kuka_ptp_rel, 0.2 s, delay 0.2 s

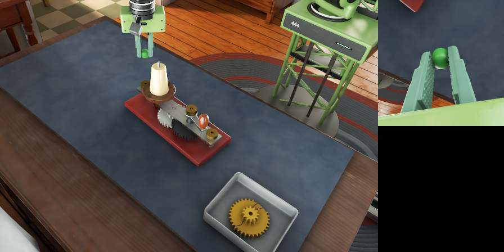R joints 14 40 101 0 39 113, 841 -190 94, 1 0 -100, 80 -60 0, 21. Torso joints 583. Camera 1302 413 606, -51 -46 -73, -71 71 5

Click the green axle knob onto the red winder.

PTP_REL {A1 -2.54, A2 -0.54, A3 -2.23, A4 -0.02, A5 2.75, A6 2.57}
GRIP(0.0)
